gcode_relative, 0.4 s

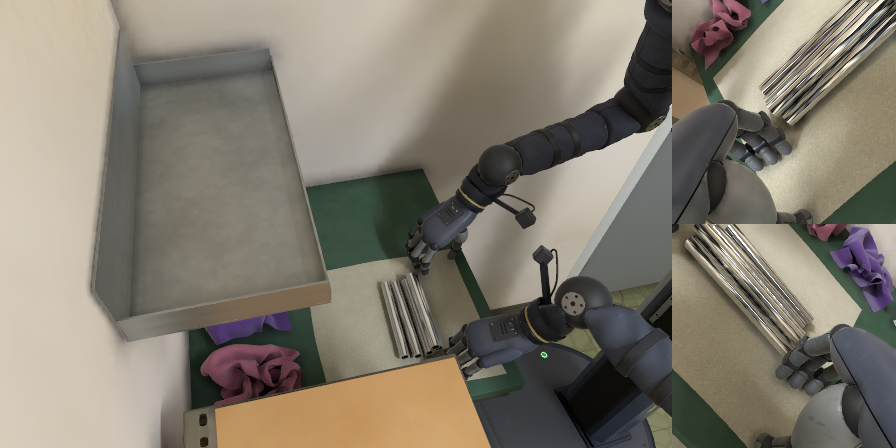R 361 -215 16, 0 0 -100, 98 19 0, 49, tips 15 15 124, 21 79 125, 4 79 125, -13 79 121, -28 81 110. L 380 -13 15, 0 0 -100, -97 26 0, 50, tips 15 -14 124, 21 -79 125, 3 -79 125, -12 -80 122, -28 -81 109. Camera 713 286 818, -18 -62 -76, -96 28 -1

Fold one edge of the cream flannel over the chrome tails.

T1 G91 G1 X-0.1 Y0.4 Z-3.2 A0.0 B0.0 C0.0 S50.6
T1 M100 (thumb) 0.8 -1.2 0.1
T1 M100 (index) 0.0 1.0 -0.1
T2 G91 G1 X-0.3 Y-0.2 Z-0.9 A0.0 B0.0 C0.0 S51.4
T2 M100 (thumb) 0.6 1.1 -0.2
T2 M100 (middle) 0.7 -0.8 0.8
